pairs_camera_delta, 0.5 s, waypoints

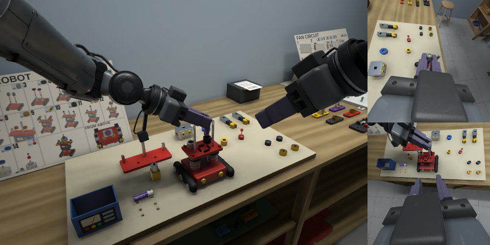R 156 -14 387, -41 38 83, 78 -32 54, 38. L 51 -5 559, 86 32 40, 25 42 -87, 13. Base. Camera 430, -4 -88 -47

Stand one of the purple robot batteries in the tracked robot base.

R: position x=+0 y=+0 z=+0 rotation rx=-0.1 ry=+0.0 rz=+0.0 | L: position x=+1 y=+5 z=+4 grip=-6 | base forward=+0 left=+0 turn_left=+0.0
